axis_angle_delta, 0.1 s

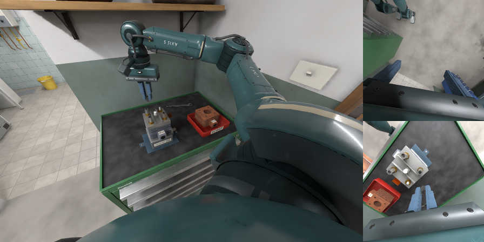R 491 -275 205, 1 0 -100, 77 64 1, 12. L 351 416 275, 0 0 -100, 0 100 0, 110. Base. Head -46 42. Camera 88 -60 460, 52 -53 -67, -72 -70 0

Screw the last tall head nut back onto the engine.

right position: -2.9 -1.5 0.3; rotation: -0.02 0.02 1.00 22.6; gripper: 0.0
left position: 0.0 0.0 0.0
base: 0.0 0.0 0.0
head: 0.1 0.0
